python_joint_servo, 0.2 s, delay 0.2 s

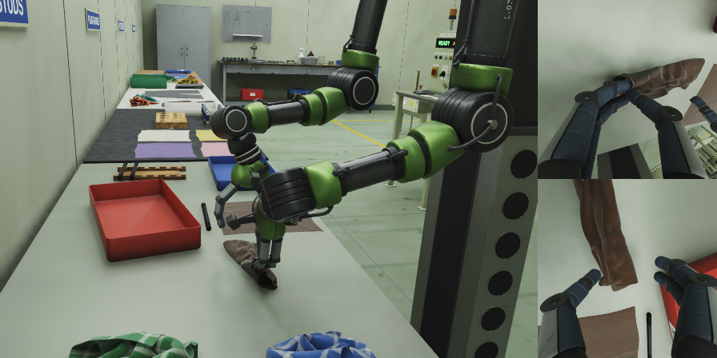R joints -16 4 81 16 -109 14, 443 -70 902, 21 17 -96, 98 0 21, 74, tips 0 -46 145, 12 45 147, -12 45 146. L joints 2 -4 79 61 -82 77, 422 89 887, 2 -34 -94, 4 -94 34, 0, tips 0 6 145, 12 -5 147, -12 -4 147. Torso joints 832. Base. Camera 609 937 1316, -21 -93 -29, -98 21 4
right.servo_j([-0.283, 0.066, 1.412, 0.278, -1.908, 0.241])
right.gripper.move(0.074)
right.move_thumb(0.000, -0.046, 0.145)
right.move_index(0.012, 0.045, 0.147)
right.move_middle(-0.012, 0.045, 0.146)
left.servo_j([0.032, -0.069, 1.382, 1.064, -1.428, 1.351])
left.gripper.move(0.000)
left.move_thumb(0.000, 0.006, 0.145)
left.move_index(0.012, -0.005, 0.147)
left.move_middle(-0.012, -0.004, 0.147)
torso.move(0.832)
base.move(0.000, 0.000, 0.000)

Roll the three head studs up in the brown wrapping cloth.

right.gripper.move(0.075)
right.move_thumb(0.000, -0.047, 0.145)
right.move_index(0.012, 0.046, 0.147)
right.move_middle(-0.012, 0.046, 0.146)
left.servo_j([0.035, -0.072, 1.396, 1.073, -1.438, 1.358])
left.move_thumb(0.000, -0.016, 0.132)
left.move_index(0.012, 0.014, 0.137)
left.move_middle(-0.012, 0.016, 0.137)
